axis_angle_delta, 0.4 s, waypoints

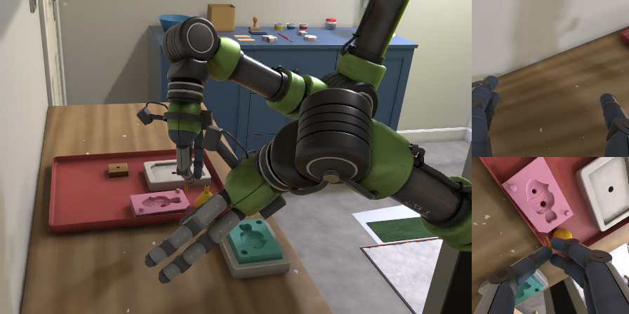R 503 -144 95, -12 -15 -98, -37 -91 19, 0, tips 0 -6 145, 12 9 147, -12 6 146. L 569 161 167, 74 -9 -67, -34 -91 -25, 126, tips 0 75 145, 12 -74 147, -12 -74 147. Base. Camera 649 675 532, -24 -87 -43, -97 24 6

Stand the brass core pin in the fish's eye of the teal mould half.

right position: -7.2 11.4 -0.3; rotation: -0.17 0.08 0.98 3.2; gripper: 0.0; thumb: 0.0 0.2 -0.1; index: 0.0 -0.5 -0.2; middle: 0.0 -0.1 0.0
left position: 0.0 0.0 0.0
base: 0.0 0.0 0.0
